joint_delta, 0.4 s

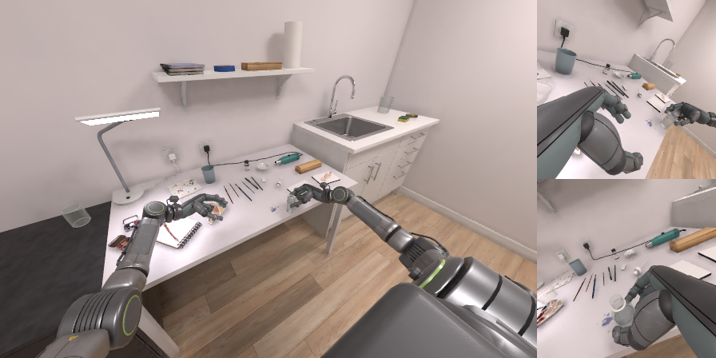R joints 7 51 85 84 -37 29, 666 -520 69, 38 73 -57, 89 -46 0, 30, tips 18 22 148, 18 89 149, 7 52 89, -12 48 78, -25 47 71. L joints 57 -7 39 68 -64 -5, 735 -188 113, -47 -75 -47, -85 53 0, 66, tips 18 -14 148, 28 -98 149, 8 -98 149, -12 -48 79, -26 -46 71. Torso joints 667. Head -32 34. Camera 131 -50 674, 70 -44 -56, -53 -85 0

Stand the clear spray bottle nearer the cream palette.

R500500500500500500490t500507500i500492500m500500500r500500500l500500500 L500500500500500500501t500500500i500500500m500500500r500500500l500500500
